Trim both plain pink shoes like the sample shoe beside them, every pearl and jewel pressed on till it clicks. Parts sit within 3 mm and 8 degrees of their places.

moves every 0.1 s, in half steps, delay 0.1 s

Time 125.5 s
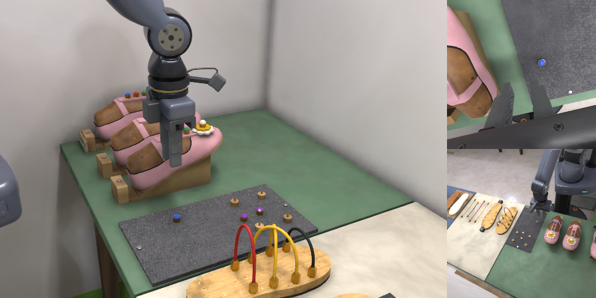C527 R476602434500600501547501412024e427472422

R511580459
R505568479
R502544492
R499518498
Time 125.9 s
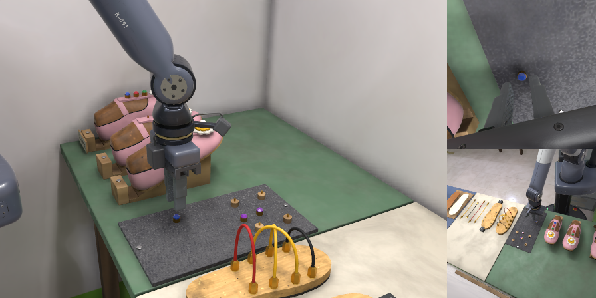C527 R478618426500600500547500412024e442483420

hold
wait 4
R500498500
hold
hold
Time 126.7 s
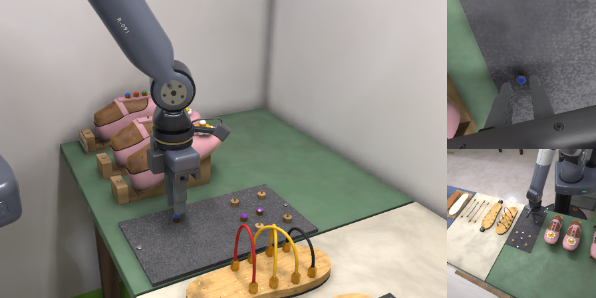C527 R478619426500600500547500412024e443483420

hold
R500508500
R498518501
R498524501500502500500
R499524498
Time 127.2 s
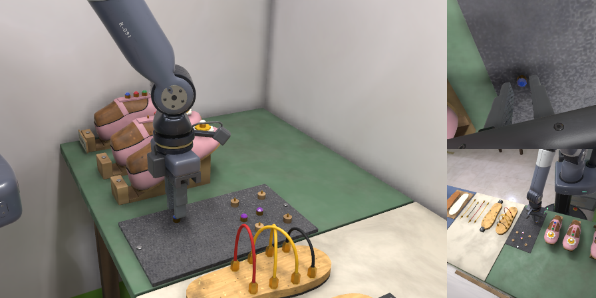C527 R478621426500600500547500412024e444484421

R499516498
R499508498
hold
R500500500
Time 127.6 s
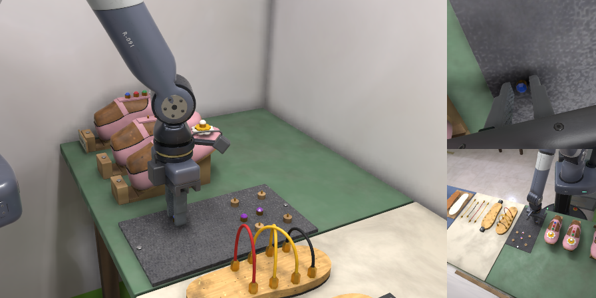C527 R478625426500600500547500412024e447487421

R498500501500500500477
hold
hold
hold
hold
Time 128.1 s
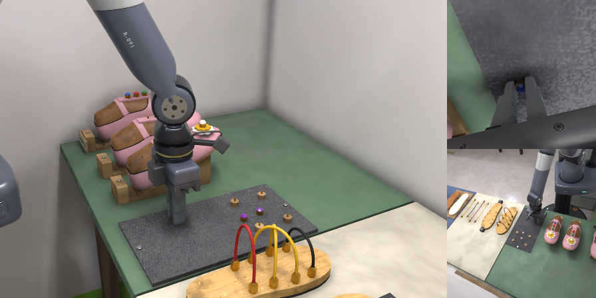C527 R477625426500600500547500412013e447487421

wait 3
R499498498
hold
R500492500
R500474500
R497450502
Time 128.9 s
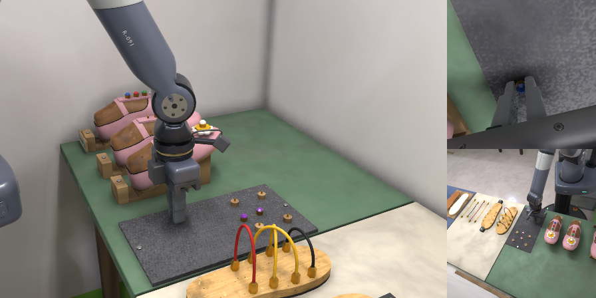C527 R478622426500600500547500412013e445485421

R493426512
R489410527
R484412547
R478422563
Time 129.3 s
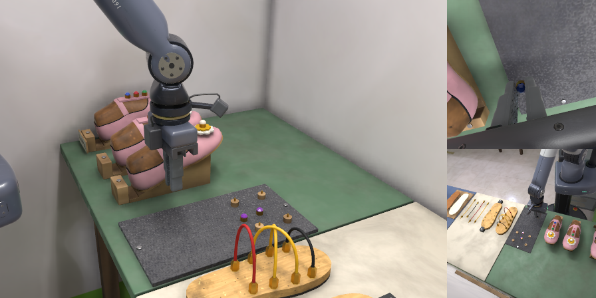C527 R476607430500600500547500412013e435477421

R472436577
R470450585
R469460593
R469470598
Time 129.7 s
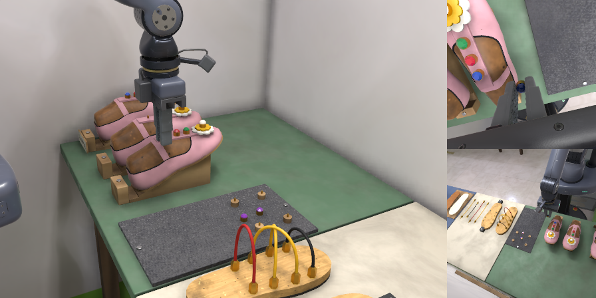C527 R470593448500600499547499412013e421470426

R468482599
R466490600503500501500
R465498598
R468508592
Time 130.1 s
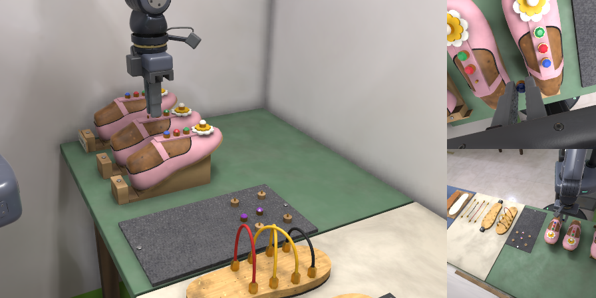C527 R463590470500600500547500412013e416469434

R476522572
R484530544
R493520519
hold
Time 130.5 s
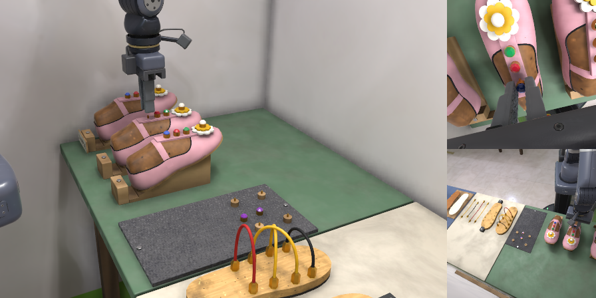C527 R458595484500600500547500412013e417473444

hold
hold
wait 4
R501504497
R502508499
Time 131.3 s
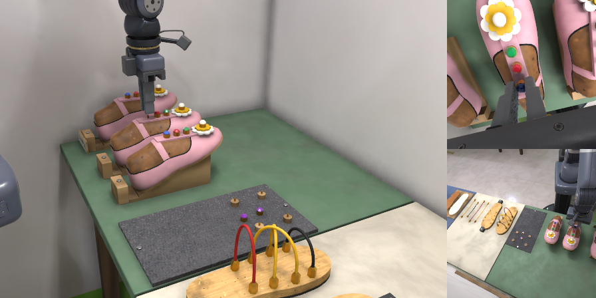C527 R458595484500600500547500412013e417473444

R502510499
R499510498
R499510498
R501510497
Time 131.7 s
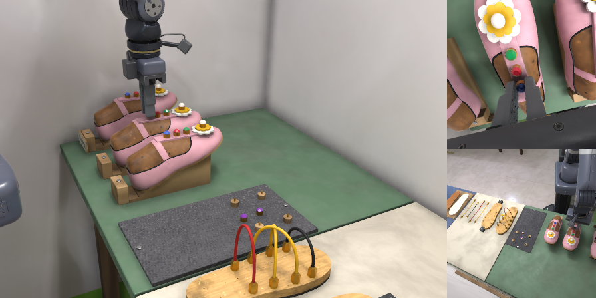C527 R458597484500600500547500412013e418474445

hold
hold
R500502500500500500510
R500502500500500500508
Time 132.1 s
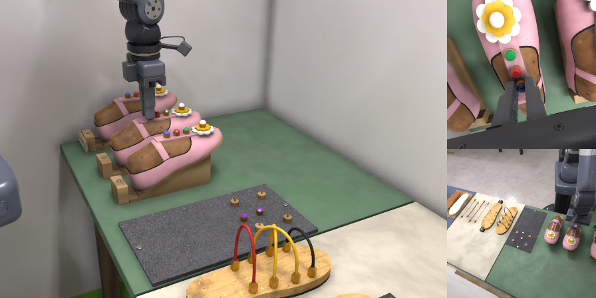C527 R458598484500600500547500412013e419475445

hold
R501498497
R501496497
R499486498
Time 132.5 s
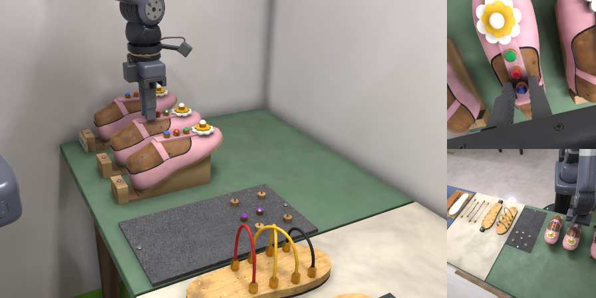C527 R459598484500600500547500412021e419475445

R499476498
R498480497
R499488498
hold
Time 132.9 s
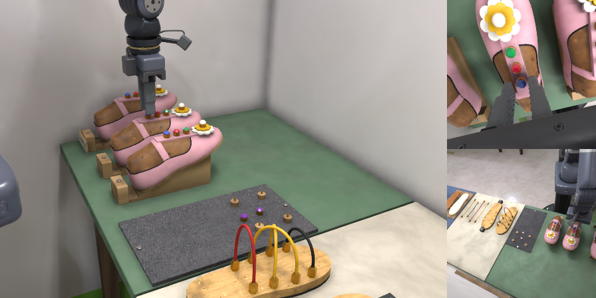C527 R458594484500600500547500412021e417473444

hold
R499500498500500500480
hold
hold
hold
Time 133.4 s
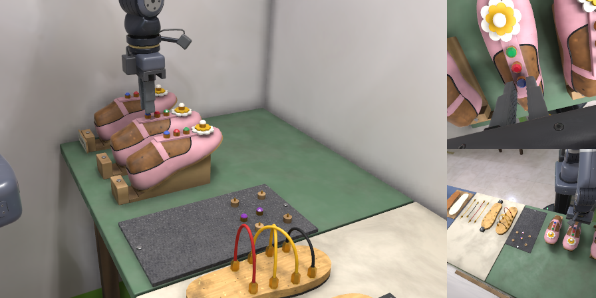C527 R458594484500600500547500412011e417473444

hold
hold
hold
R501506497
R501512497
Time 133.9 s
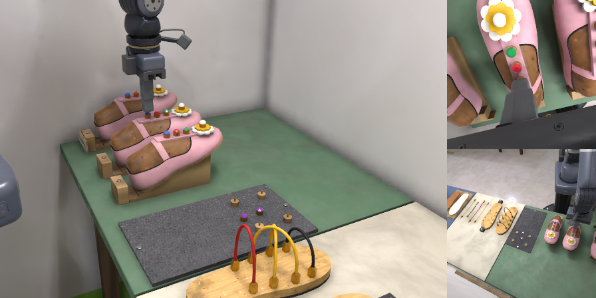C527 R458594484500600500547500412000e417473444

R499518498
R499524498
R499528498
R499530498
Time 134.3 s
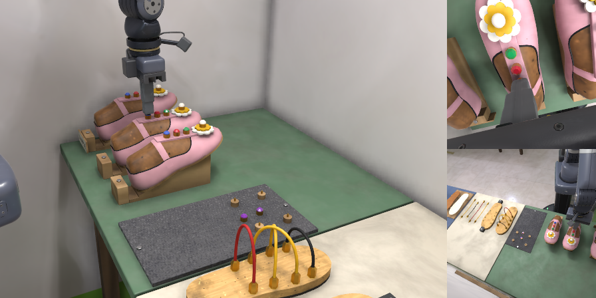C527 R459596484500600501547500412000e418474444

R499516498
R499502498498500501520
R499496498
R499492498
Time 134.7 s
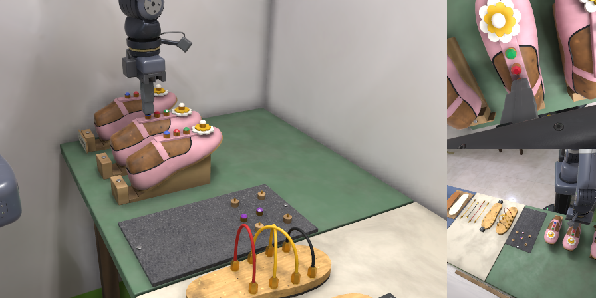C527 R459595484500600500547500412004e417474444

R499492498
R499498498
R499510498
R499518498
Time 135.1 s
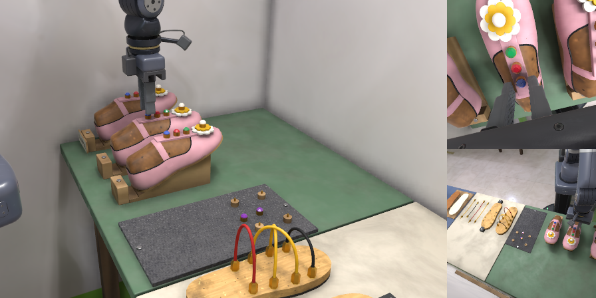C527 R458595484500600500547500412020e417473444

R499516498
R500508500
R502502499
hold
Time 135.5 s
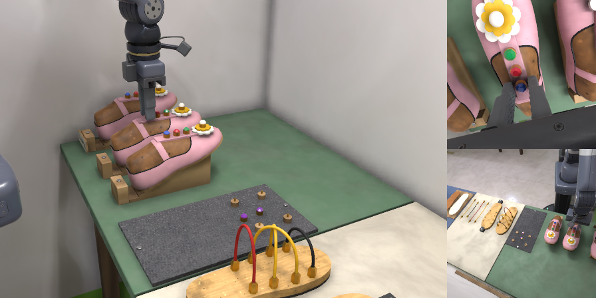C527 R458598484500600500547500412020e419475445

hold
R499500498500500500480
hold
hold
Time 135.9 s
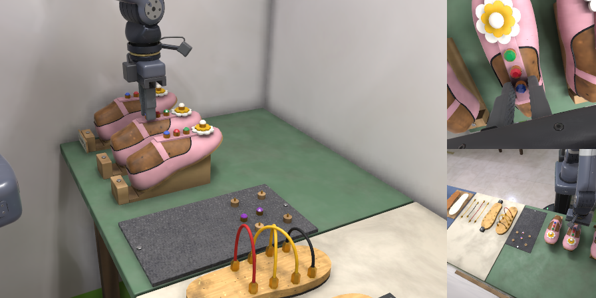C527 R458598484500600500547500412014e419475445

hold
R501498497
R501496497
R501494497
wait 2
R501494497502500499510
R501494497502500499508
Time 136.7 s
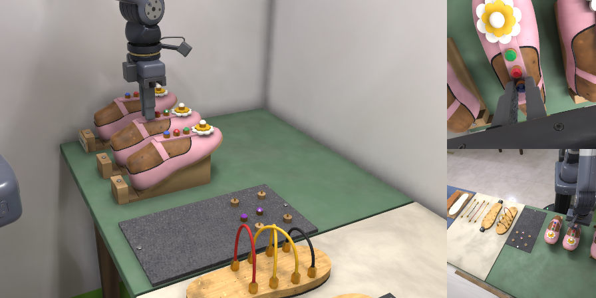C527 R458598484500600500547500412013e419475445

hold
R499498498
R499494498
R499486498
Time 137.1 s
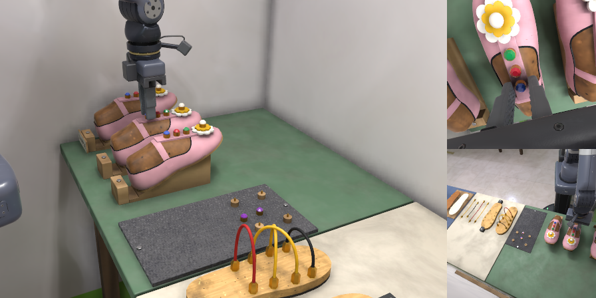C527 R458597483500600500547500412021e418474445

R501468497
R506448494
R516434484500500500540
R527424472498500501540
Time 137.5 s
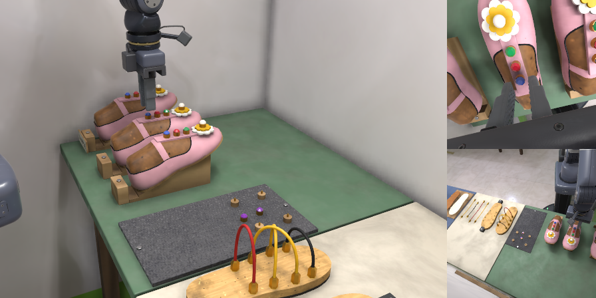C527 R459591483500600501547500412021e415472442

R538424463498500501540
R543430457500500500540
R541446458500500500540
R534462468500500500540
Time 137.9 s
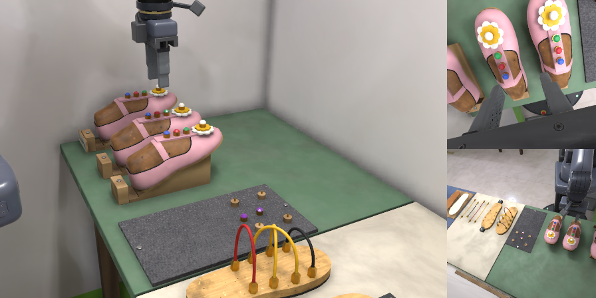C527 R468573475500600501547501412058e411467432

R523476480499500498540
R509490492499500498539
R501498497
hold
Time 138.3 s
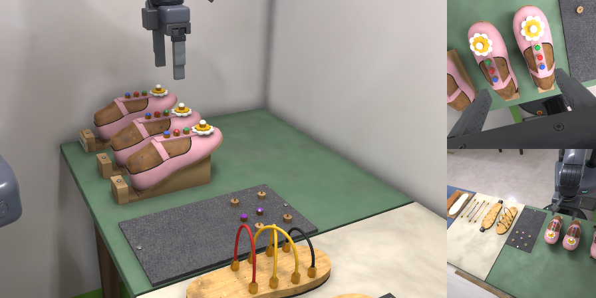C527 R472569471500600500547500412090e411467430

hold
hold
hold
hold
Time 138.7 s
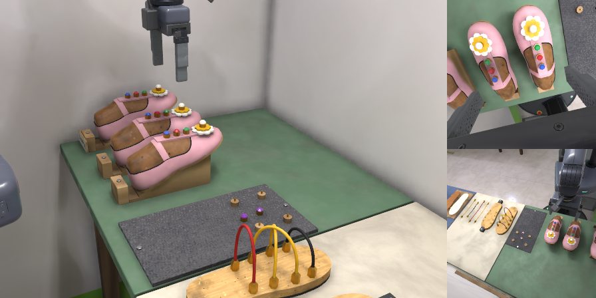C527 R472569471500600500547500412110e411467430

hold
hold
hold
hold
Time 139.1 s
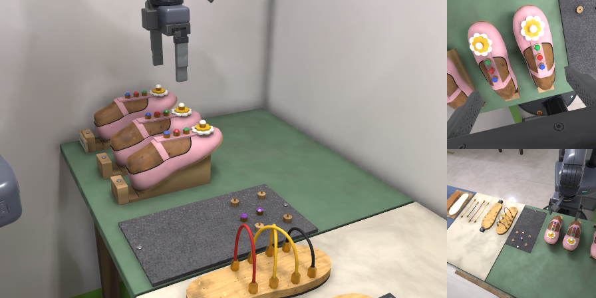C527 R472569471500600500547500412110e411467430

hold
hold
hold
hold
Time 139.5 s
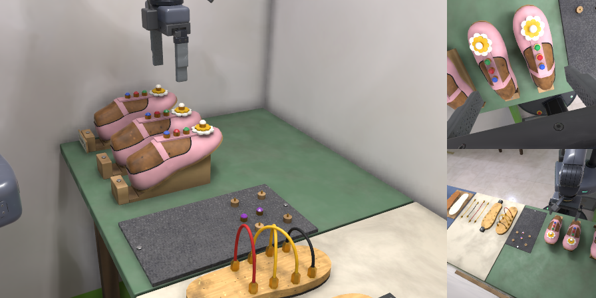C527 R472569471500600500547500412110e411467430

done
